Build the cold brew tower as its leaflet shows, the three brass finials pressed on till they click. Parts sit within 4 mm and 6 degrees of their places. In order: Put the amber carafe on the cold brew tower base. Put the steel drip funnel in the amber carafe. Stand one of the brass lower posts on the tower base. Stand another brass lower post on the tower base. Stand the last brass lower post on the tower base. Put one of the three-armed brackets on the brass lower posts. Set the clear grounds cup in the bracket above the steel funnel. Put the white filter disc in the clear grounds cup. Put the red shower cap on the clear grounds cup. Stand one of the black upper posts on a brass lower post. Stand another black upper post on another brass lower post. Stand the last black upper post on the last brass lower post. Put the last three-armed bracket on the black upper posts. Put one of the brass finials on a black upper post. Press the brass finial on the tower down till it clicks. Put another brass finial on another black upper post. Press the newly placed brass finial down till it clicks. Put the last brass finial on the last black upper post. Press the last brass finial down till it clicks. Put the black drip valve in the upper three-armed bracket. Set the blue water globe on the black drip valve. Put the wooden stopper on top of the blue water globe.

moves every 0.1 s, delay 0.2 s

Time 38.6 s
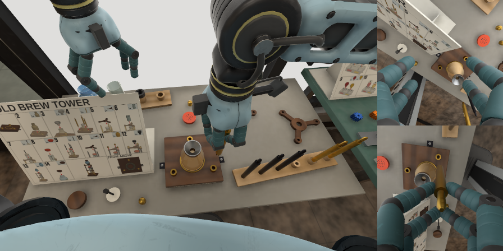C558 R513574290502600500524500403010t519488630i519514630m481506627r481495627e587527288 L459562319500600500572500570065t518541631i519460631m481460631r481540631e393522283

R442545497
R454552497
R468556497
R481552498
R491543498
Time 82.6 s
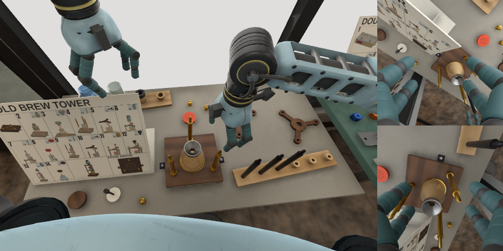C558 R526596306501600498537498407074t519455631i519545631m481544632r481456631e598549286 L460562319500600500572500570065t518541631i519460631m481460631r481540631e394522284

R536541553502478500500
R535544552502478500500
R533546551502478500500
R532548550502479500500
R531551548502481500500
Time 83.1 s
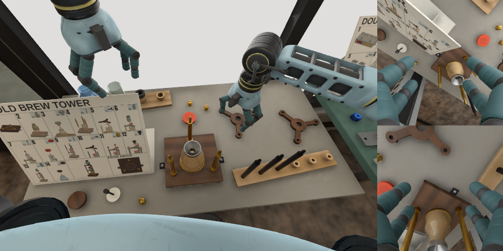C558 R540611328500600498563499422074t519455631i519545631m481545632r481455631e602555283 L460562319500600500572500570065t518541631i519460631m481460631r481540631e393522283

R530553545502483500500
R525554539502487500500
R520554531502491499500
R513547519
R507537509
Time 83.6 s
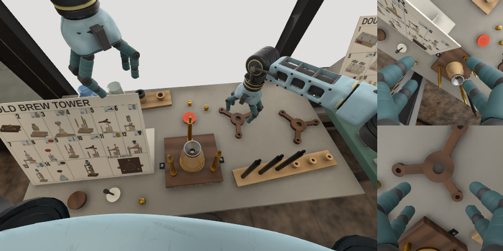C559 R552631346499600498579499439074t519455631i519545631m481545632r481455631e596562285 L460562319500600500572500570065t518541631i519460631m481460631r481540631e393522283

R503524503
R501512500502500500500
hold
hold
hold
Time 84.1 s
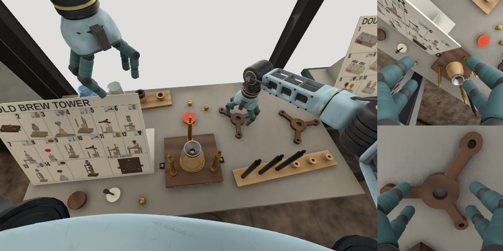C559 R554643350500600499581499441074t519455631i519545631m481545632r481455631e591567286 L460562319500600500572500570065t518541631i519460631m481460631r481540631e393522283

hold
R500505499t500505500i500495500m500496500r500505500
R500510499
R500512499t500505500i500495500
R500512499t500505500i500495500m500496500r500505500
R500509499t500505500i500495500m500496500r500505500
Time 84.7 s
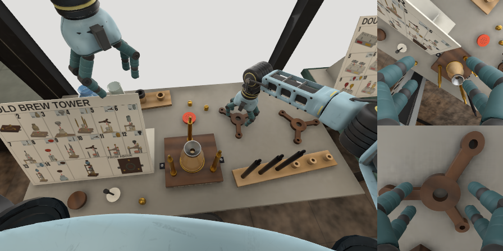C558 R554645350500600500581500441068t519458631i519542631m481543632r481458631e591568286 L460562319500600500572500570065t518541631i519460631m481460631r481540631e393522283

R500507499t500505500i500495500m500496500r500505500
Rt500505500i500495500m500496500r500505500
Rt500505500i500495500m500495500r500505500
Rt500505500i500495500m500495500r500505500
Rt500505500i500495500m500495500r500505500
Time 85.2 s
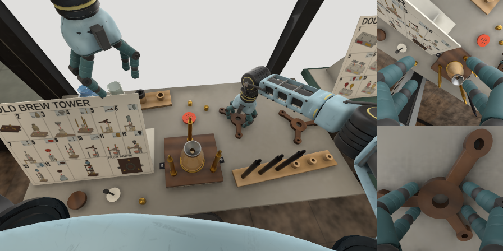C559 R554649350500600500581500441055t519465631i519536631m481538632r481464631e590570286 L460562319500600500572500570065t518541631i519460631m481460631r481540631e393522283

Rt500502500i500499500m500495500r500505500
Rt500502499i500496499m500496499r500504499
R501496499t500508498i500485497m500486497r500514497 L499501502
R501488499t500515496i500476494m500476494r500523494 L495505507
R498475496500503500500t500516496i500474493m500474493r500526492 L490511516
R493462491500506500500i500476493r500526492 L483518526
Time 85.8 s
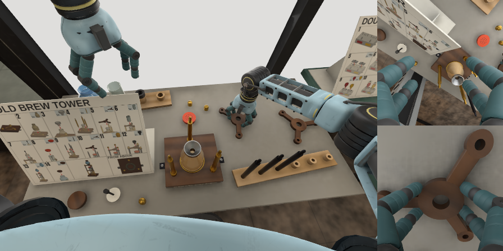C559 R554648350500600500581500441044t519471630i519531631m481533631r481469631e590570286 L459563319500600500572500570065t518541631i519460631m481460631r481540631e393522283

R486453482500510500500r500526492 L477525536
R479447473500513500500 L472531544
R472446465500517500500m500474493 L469535549
R467446460499519500500 L467537551
R463449457499521500500 L465537552e506511511
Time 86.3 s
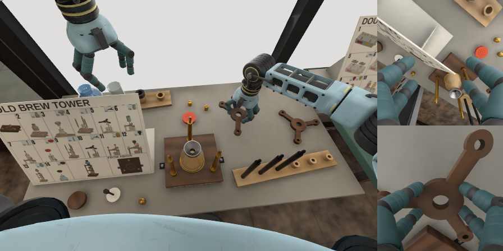C559 R549632345500600501574501432042t519472630i519530631m481533631r481469631e595564285 L452571332501600499572500570065t518541631i519460631m481460631r481540631e392527285

R461452456498522500500 L464538552
R458455456499523500500 L463538551
R456457456499524500500 L463538551
R453458456499523501500 L464541549
R452460456498523501500 L466546545
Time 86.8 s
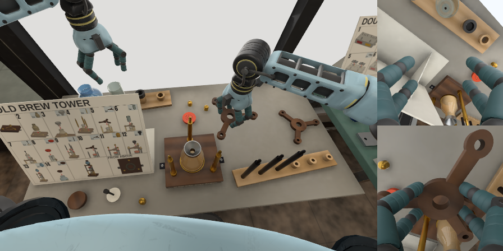C559 R534613328501600501551501414042t519472630i519530631m481533631r481469631e598558285 L438587353501600498572501570065t518541631i519460631m481460631r481540631e395532289

R451461456498521501500 L472551537
R451464456498520500500 L479554527
R453470458499517500500 L487550516
R457480461499514500500 L494542507
R466493468499510500500e472489511 L499529502
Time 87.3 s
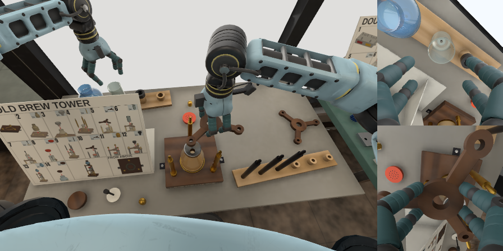C559 R515597311500600501523501403042t519472630i519530631m481533631r481469631e589553290 L426606369501600498572501570065t518541631i519460631m481460631r481540631e402540297

R478508478499507501500e483492506 L501516500e504505503
R489514488
hold
hold
hold
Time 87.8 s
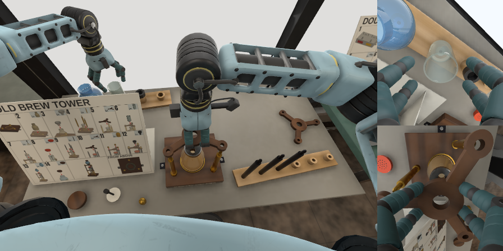C559 R504596302500600500511500401042t519472630i519530631m481533631r481469631e580549295 L425616371500600500572500570065t518541631i519460631m481460631r481540631e404544299

hold
hold
R502502498500501500500
R503505498
R503508498
R503510498
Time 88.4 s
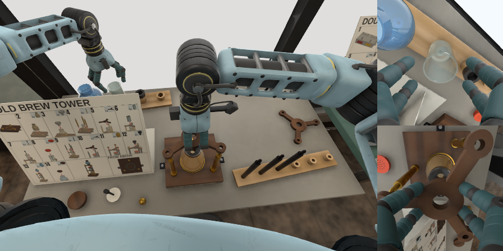C559 R504598302500600500510500401042t519472630i519530631m481533631r481469631e580550295 L425616371500600500572500570065t518541631i519460631m481460631r481540631e404544299

R502512498
R502514499
R501515499
R501515499
R501514499
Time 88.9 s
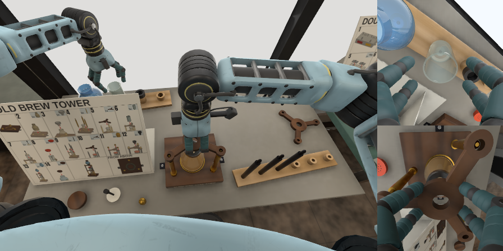C559 R504603301500600500510500400042t519472630i519530631m481533631r481469631e580552294 L425616371500600500572500570065t518541631i519460631m481460631r481540631e404544299

R501512499
R501508499
hold
hold
hold
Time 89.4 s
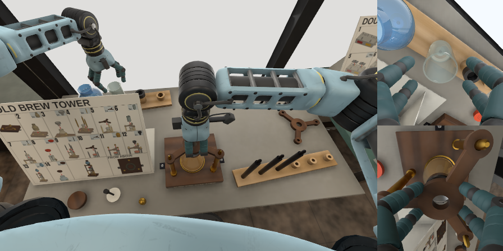C559 R504608301500600500510500400042t519473630i519530631m481533631r481469631e580554294 L425616371500600500572500570065t518541631i519460631m481460631r481540631e404544299

L501506499t500495500i500505500m500505500r500495500
L501512499
L501515499t500495500i500505500m500505500
L501514499t500495500i500505500m500505500r500495500
L501512498t500495500i500505500m500505500r500495500
L501509498t500495500i500505500m500505500r500495500
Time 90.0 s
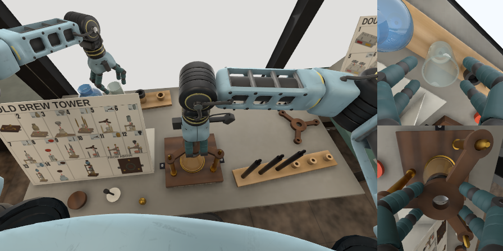C559 R504608301500600500510500400042t519473630i519530631m481533631r481469631e580555294 L425619371500600500572500570056t518536631i519464631m481464631r481536631e405545299

Lt500495500i500505500m500505500r500495500
Rt499513497i501476493m501474493r501525492 Lt500495500i500505500m500505500r500495500
Ri501476493m501474493r501525492 Lt500495500i500505500m500505500r500495500
Ri501476493m501474493r501526492 Lt500495500i500505500m500505500r500494500
Ri501476493m501474493r501525492 Lt500499500i500502500m500501500r500499500
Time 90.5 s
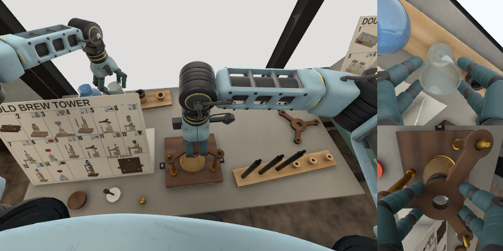C559 R504608301500600500510500400042t519472630i519530631m481533631r481469631e580555294 L425623371500600500572500570042t518529631i519470631m481470631r481530631e405547299

Ri501476493m501474493r501525492 Lt500496498i500507498m500507498r500493498
Rt500507499i501488498m501487498r501513498 L500495499t500492497i500513496m500514496r500487496
Rt501500500i500501500m500501500r500500501 L500488499t500488497i500518495m500518495r500482495
R501500499t500498500i500502500m500502500r500498500 L501475499
R501499499t500496500i500504500m500504500r500496500 L503462498t500490498
R501494498t499488500i500510500m500510500r500490499 L512452495
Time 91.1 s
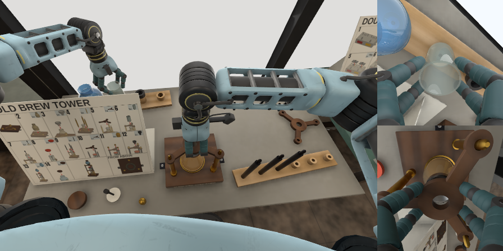C559 R504608301500600500510500400043t519472630i519531631m481534631r481468631e580555294 L425622371500600500572500570035t519525630i519474631m481473631r481527631e405547299

R500487498t499482500i500515500m500514500r500484499 L527447491
R502477499t499487500i500511500m500508500r500488500 L542449486
R507466503t500494500i500506500m500503500r500495500 L553455482
R520465510i500501500 L559462479
R535471520 L562466476e515482506
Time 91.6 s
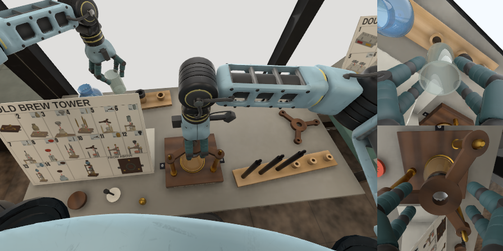C559 R504604301500600500510500400073t519455631i519544631m481546631r481455631e581553294 L432604369500600500572500570035t519525630i519474631m481474631r481527631e403539298

R548483527 L563470472e515482505
R557495531 L562472466
R563504530 L559474460
R566511527 L555476455
R567515522 L552477451
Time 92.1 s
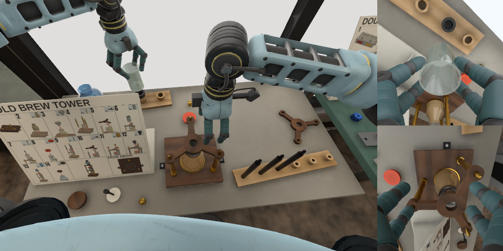C559 R518595309500600500510500400075t519454631i519545631m481546631r481454631e591549290 L455591359500600501572500570035t519525630i519474631m481474631r481527631e408532299

R567518518 L549479448
R567521515 L546480445
R568523512 L544481443e513483501
R567524511 L542483441
R567524510501501499500 L541484440
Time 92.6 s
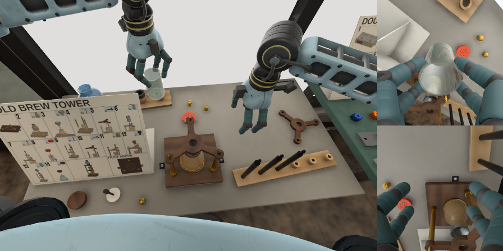C559 R544601319499600499510499400075t519454631i519545631m481546631r481454631e608552277 L476582341500600501572500570035t519525630i519474631m481474631r481527631e411526299

R564523509 L540486439
R560521508 L540488438
R550518507 L539493441
R539514505 L535499446
R526509503 L528507456e526491503
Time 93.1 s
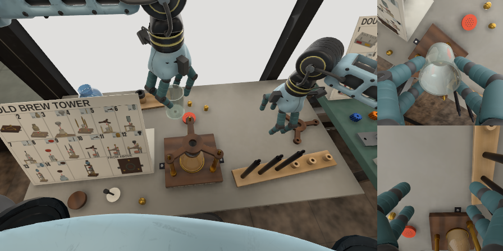C558 R570611324499600500509500400075t519454631i519545631m481546631r481454631e618554264 L492576318500600501572500570035t519525630i519474631m481474631r481527631e418520300

R514505502 L517516471
L509517483
R501500500 L503513492
hold
hold
